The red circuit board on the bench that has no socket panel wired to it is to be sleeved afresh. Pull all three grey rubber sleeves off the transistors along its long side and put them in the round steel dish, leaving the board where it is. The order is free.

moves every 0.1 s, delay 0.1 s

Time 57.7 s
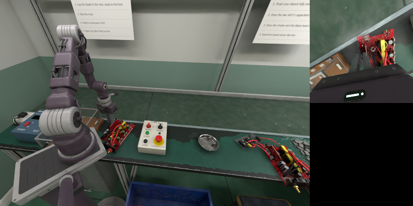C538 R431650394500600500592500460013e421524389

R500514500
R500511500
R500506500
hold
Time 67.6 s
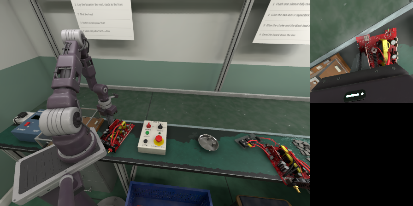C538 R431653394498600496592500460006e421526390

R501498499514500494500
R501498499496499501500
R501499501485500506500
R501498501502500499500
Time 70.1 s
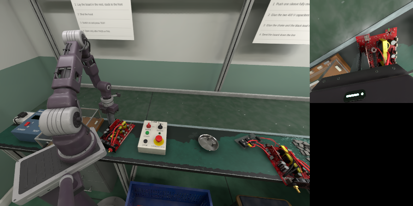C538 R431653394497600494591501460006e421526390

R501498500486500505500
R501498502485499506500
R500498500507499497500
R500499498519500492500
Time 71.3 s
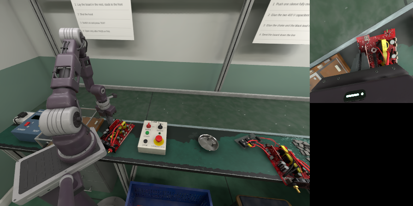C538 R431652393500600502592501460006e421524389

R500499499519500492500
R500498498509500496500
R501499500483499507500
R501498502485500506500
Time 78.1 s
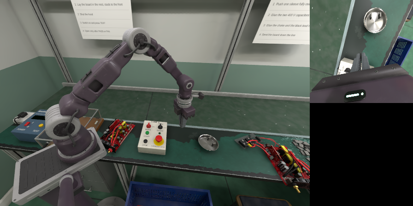C538 R542628365508600503539500408006e488521357

R558510485501510497500
R557513485501508498500
R552517488501506498500
R542519490
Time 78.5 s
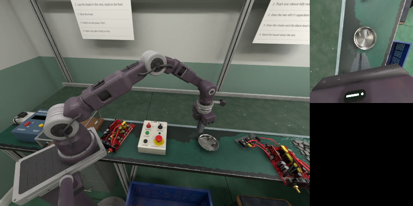C538 R567633359510599503527500404006e504542350

R529521493501502498500
R518520496
R509516499
R503510500
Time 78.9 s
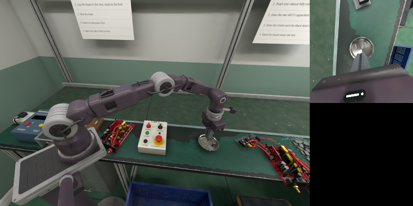C538 R575640357511599503525500403006e509555347

hold
hold
hold
R501506500
R501514499
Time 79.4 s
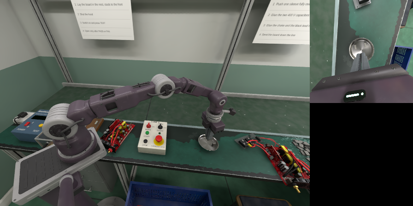C538 R575641357512599503525500403006e509555347

R501520499
R501522499
R501520500499500500500
R501516500
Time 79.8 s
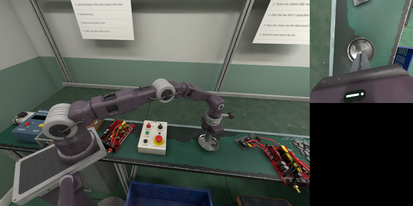C538 R576649356511599503525500403006e510563347

R501511500
R500508499
hold
R500501500
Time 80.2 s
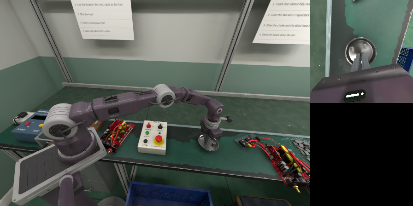C538 R576653356511599503525500403006e510566347

hold
hold
R500501500500500500510
R500501500500500500507
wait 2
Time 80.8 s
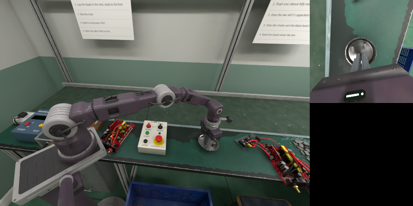C538 R576654356511599503525500403014e510566347

R500498500
R500489500
R499477500
R498462500
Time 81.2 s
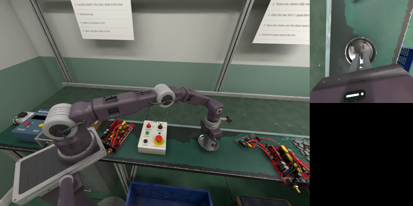C538 R576651356512599503525500403013e510562347

R498451500
R497445499
R497446499
R497451499
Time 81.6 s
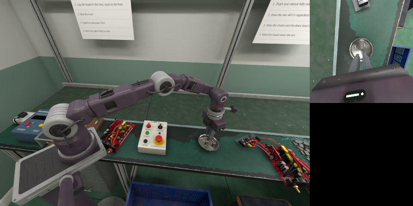C538 R575632356512599503525500403013e507547347

R497459500
R498469500
R498478500
R499489499
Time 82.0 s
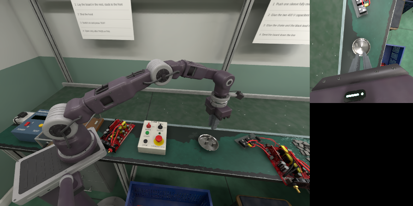C538 R574617356512599503525500403013e505541346

hold
R500500500
hold
hold
R500500500500500500540
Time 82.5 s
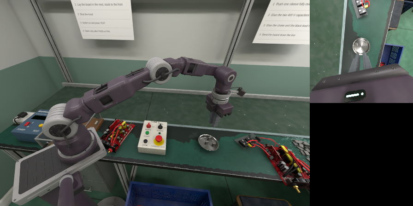C538 R574615356511599503525500403013e505540346

R500500500500500500540
R500500500500500500540
R500500500500500500540
R500500500500500500540
R500500500500500500540
R500500500500500500540
R500500500500500500540
R500500500500500500540
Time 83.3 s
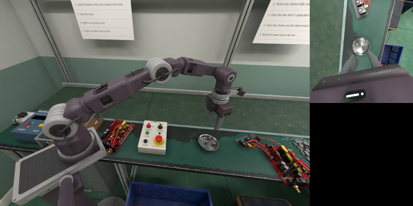C538 R574615356511599503525500403067e505540346

R500500500500500500540
R500500500500500500522
hold
hold
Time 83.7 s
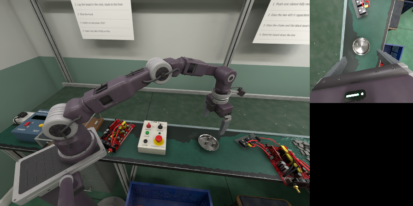C538 R574615356511599503525500403110e505540346

hold
hold
hold
hold
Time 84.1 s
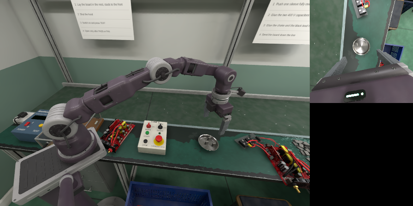C538 R574615356511599503525500403110e505540346

hold
hold
hold
hold
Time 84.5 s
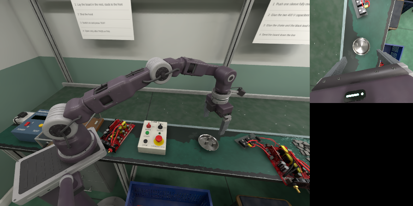C538 R574615356511599503525500403110e505540346

done
